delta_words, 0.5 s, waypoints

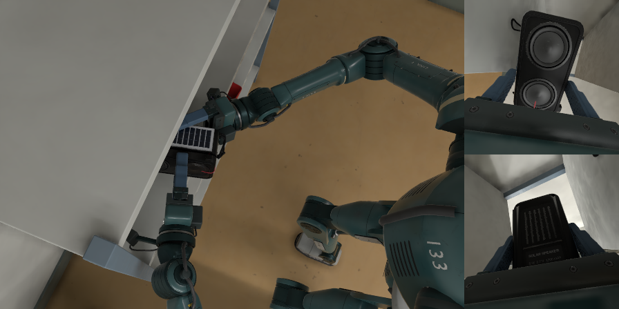R -40 804 300, -88 -13 -47, -4 98 -20, 88. L -30 793 230, 1 19 98, 9 -98 19, 84. Camera 1805, 9 94 32, 100 -9 0

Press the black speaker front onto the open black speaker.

R left 2 down 2 tipaway 0 close 10 L right 2 up 1 away 4 tipaway 0 close 10
